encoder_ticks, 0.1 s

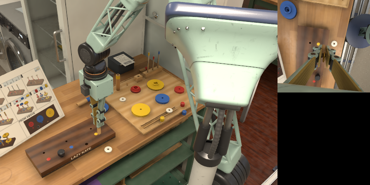R joints -13 18 128 0 35 103, 558 124 136, 0 0 -100, -100 -1 0, 10. Torso joints 22. Base. Camera -236 603 1012, 59 -52 -62, -64 -77 4
1897,2248,3501,2047,2445,3219,10,22,0,0,2048

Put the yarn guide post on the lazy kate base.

1887,2253,3501,2046,2440,3230,0,22,0,0,2048
